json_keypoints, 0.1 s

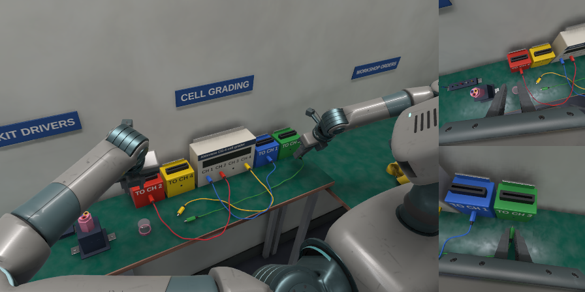R 613 -287 53, 46 0 -89, 0 -100 0, 14. L 557 374 210, 47 -5 -88, -10 -99 0, 29. Camera -83 455 820, 70 -38 -61, -46 -89 3
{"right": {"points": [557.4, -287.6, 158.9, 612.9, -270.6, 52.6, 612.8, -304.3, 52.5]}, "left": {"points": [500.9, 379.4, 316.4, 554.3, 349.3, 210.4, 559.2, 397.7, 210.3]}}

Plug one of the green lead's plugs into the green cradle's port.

{"right": {"points": [563.2, -287.7, 156.6, 618.8, -277.6, 50.3, 618.8, -297.6, 50.2]}, "left": {"points": [501.0, 379.7, 316.3, 554.4, 349.6, 210.3, 559.3, 398.0, 210.2]}}
